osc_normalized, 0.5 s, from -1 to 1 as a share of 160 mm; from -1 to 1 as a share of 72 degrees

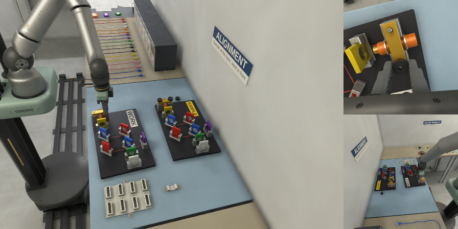R 377 -171 86, 1 0 -100, 12 99 0, 25. Base. Camera 394 -1095 869, 24 70 -67, 96 -27 7

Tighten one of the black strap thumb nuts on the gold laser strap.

[0.000, 0.000, 0.000, 0.000, -0.001, -0.003, 0.31, 0.000, 0.000, 0.000]
